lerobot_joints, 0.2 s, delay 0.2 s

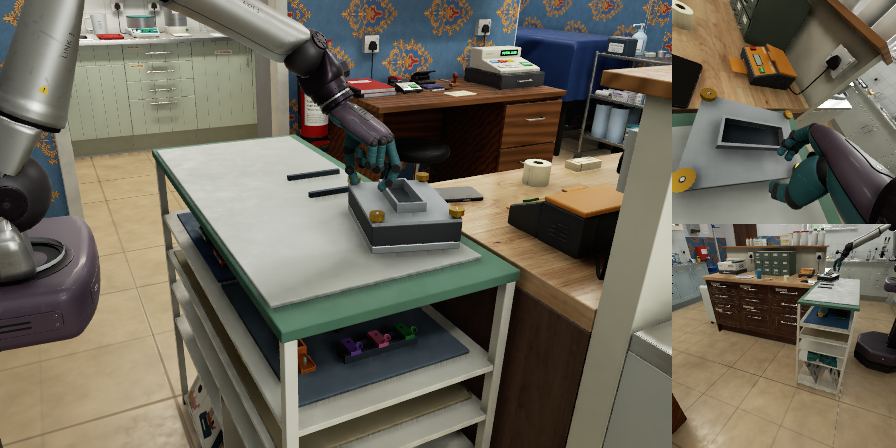R joints -10 26 2 91 -42 48 78, 608 31 974, -1 0 -100, 75 -66 -1, 37, tips 15 21 125, 24 73 125, 6 73 125, -10 40 66, -21 40 59. Torso joints 610. Base. Camera 217 -825 1294, 33 86 -40, 93 -35 2
{"j1.pos": -10.3, "j2.pos": 25.6, "j3.pos": 1.8, "j4.pos": 91.4, "j5.pos": -41.9, "j6.pos": 47.6, "j7.pos": 78.2, "grip.pos": 38, "thumb_x.pos": 14.8, "thumb_y.pos": 21.3, "thumb_z.pos": 124.5, "index_x.pos": 23.6, "index_y.pos": 73.1, "index_z.pos": 125.4, "middle_x.pos": 6.5, "middle_y.pos": 73.0, "middle_z.pos": 125.2, "ring_x.pos": -9.9, "ring_y.pos": 40.5, "ring_z.pos": 66.0, "little_x.pos": -21.1, "little_y.pos": 39.5, "little_z.pos": 59.0, "t1.pos": 610.0, "forward.pos": 0.0, "left.pos": 0.0, "turn_left.pos": 0.0}

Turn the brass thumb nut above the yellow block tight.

{"j1.pos": 7.5, "j2.pos": 21.1, "j3.pos": 7.8, "j4.pos": 100.3, "j5.pos": -34.1, "j6.pos": 27.7, "j7.pos": 46.8, "grip.pos": 38, "thumb_x.pos": 15.1, "thumb_y.pos": 21.6, "thumb_z.pos": 124.6, "index_x.pos": 23.6, "index_y.pos": 73.2, "index_z.pos": 125.4, "middle_x.pos": 6.4, "middle_y.pos": 73.0, "middle_z.pos": 125.1, "ring_x.pos": -9.9, "ring_y.pos": 40.7, "ring_z.pos": 65.9, "little_x.pos": -20.9, "little_y.pos": 39.5, "little_z.pos": 59.1, "t1.pos": 610.0, "forward.pos": 0.2, "left.pos": 0.1, "turn_left.pos": 0.0}
